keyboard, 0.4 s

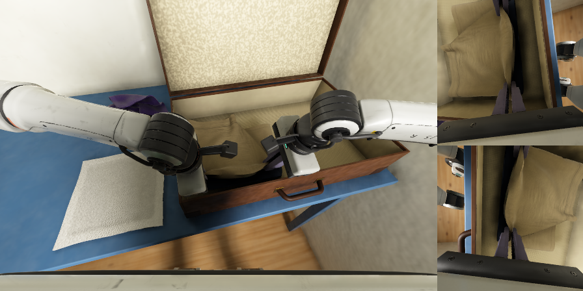R 148 422 264, -11 96 26, -15 -27 95, 8. L -48 423 228, 9 95 30, 22 27 -94, 8. Base. Head 0 52. Camera 478, 0 78 62, 100 0 0

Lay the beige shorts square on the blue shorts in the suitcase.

R> f2 s3 x3 L> f2 s2 x3
